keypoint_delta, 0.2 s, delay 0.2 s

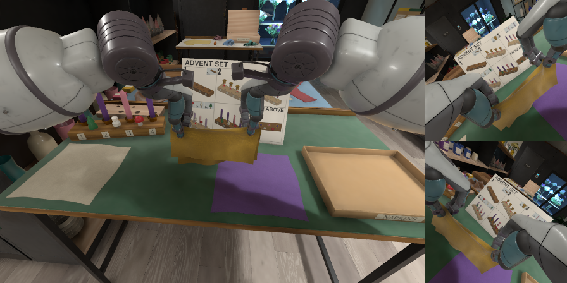R 101 272 423, 0 100 1, -11 -1 99, 0, tips 22 52 151, 31 68 153, 6 66 153. L -87 288 431, 0 100 -2, -24 -2 -97, 0, tips 21 -52 151, 29 -70 154, 7 -67 152. Base. Head 4 37. Camera 447, 0 60 80, 100 0 0

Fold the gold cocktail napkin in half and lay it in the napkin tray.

R562500505501501500501501500t502520492i499486494m500494497 L562501504499501501499501501t502481492i500515494m500504498 B500500500 E500500
